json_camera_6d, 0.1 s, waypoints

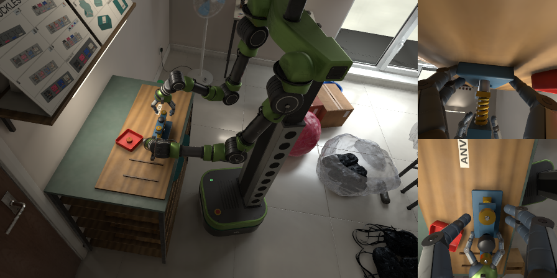R -250 -151 1489, -11 63 77, 99 6 8, 59, tips 0 -38 146, 12 37 147, -12 39 147. L -280 13 1477, 3 -11 99, -99 -15 1, 80, tips 0 46 144, 12 -54 146, -12 -47 146. Base. Camera 2082, 11 -64 -76
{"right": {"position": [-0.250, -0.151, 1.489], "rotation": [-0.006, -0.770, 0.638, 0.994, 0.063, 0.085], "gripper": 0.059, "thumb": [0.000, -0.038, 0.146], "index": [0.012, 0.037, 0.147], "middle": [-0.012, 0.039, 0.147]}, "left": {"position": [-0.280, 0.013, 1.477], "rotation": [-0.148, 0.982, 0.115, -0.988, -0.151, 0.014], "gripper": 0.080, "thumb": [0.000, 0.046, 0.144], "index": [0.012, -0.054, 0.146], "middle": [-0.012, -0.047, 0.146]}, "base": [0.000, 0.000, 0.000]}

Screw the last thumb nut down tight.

{"right": {"position": [-0.249, -0.149, 1.489], "rotation": [-0.040, -0.772, 0.634, 0.994, 0.036, 0.107], "gripper": 0.045, "thumb": [0.000, -0.030, 0.146], "index": [0.012, 0.028, 0.147], "middle": [-0.012, 0.030, 0.147]}, "left": {"position": [-0.279, 0.015, 1.480], "rotation": [-0.153, 0.982, 0.107, -0.988, -0.155, 0.010], "gripper": 0.065, "thumb": [0.000, 0.004, 0.133], "index": [0.012, -0.015, 0.139], "middle": [-0.012, -0.016, 0.142]}, "base": [0.000, 0.001, 0.000]}
